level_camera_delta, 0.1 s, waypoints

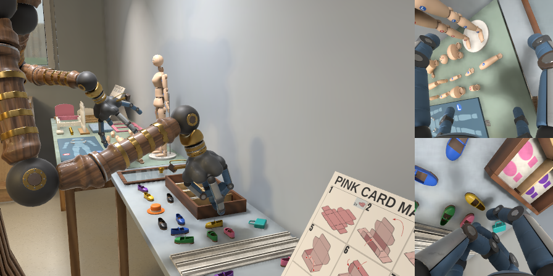R 33 436 1076, 34 94 7, 90 -34 27, 0, tips 0 35 114, 20 0 179, 0 -8 139, -20 0 179. L -385 319 1734, 38 78 49, 70 10 -70, 195, tips 0 110 179, 110 0 179, 0 -110 179, -110 0 179. Base. Camera 500, 0 21 98, 100 0 0

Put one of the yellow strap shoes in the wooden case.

R493522500499500501500t500499505i500500500m500493489r500500500 L500500500500500500500 B500500500
